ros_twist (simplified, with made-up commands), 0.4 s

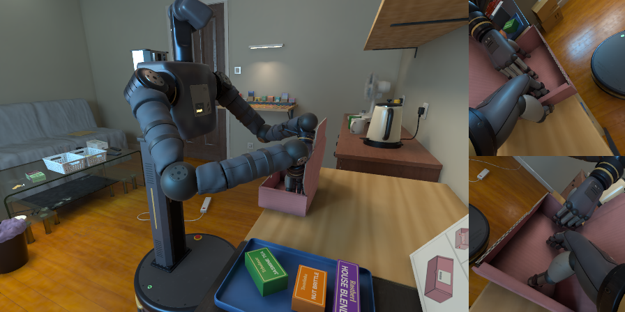R 496 -54 767, 0 2 -100, -1 100 2, 88, tips 25 -4 125, 21 99 125, 5 98 125, -12 99 122, -28 99 105. L 478 97 780, 0 17 -99, -1 99 17, 4, tips 17 -37 123, 22 -56 123, 5 -57 123, -12 -58 120, -27 -61 109. Base. Camera 632 -799 1154, -41 86 -31, 90 43 -1

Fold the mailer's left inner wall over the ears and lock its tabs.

right_twist: {linear: {x: 0.026, y: -0.001, z: -0.002}, angular: {x: 0.01, y: 0.00, z: 0.02}}
right_gripper: {position: 0.071}
right_thumb: {thumb_x: -0.018, thumb_y: -0.002, thumb_z: -0.002}
right_index: {index_x: 0.000, index_y: 0.000, index_z: 0.000}
right_middle: {middle_x: 0.000, middle_y: 0.000, middle_z: 0.000}
right_ring: {ring_x: 0.000, ring_y: 0.000, ring_z: 0.000}
right_little: {little_x: 0.000, little_y: 0.000, little_z: 0.000}
left_twist: {linear: {x: 0.014, y: 0.000, z: 0.000}, angular: {x: 0.00, y: 0.01, z: 0.04}}
left_gripper: {position: 0.008}
left_thumb: {thumb_x: -0.006, thumb_y: 0.078, thumb_z: 0.036}
left_index: {index_x: 0.006, index_y: -0.037, index_z: 0.014}
left_middle: {middle_x: 0.000, middle_y: -0.015, middle_z: 0.004}
left_ring: {ring_x: -0.001, ring_y: -0.010, ring_z: 0.002}
left_little: {little_x: -0.001, little_y: -0.008, little_z: 0.002}
cmd_vel: {linear: {x: 0.000, y: 0.000}, angular: {z: 0.000}}
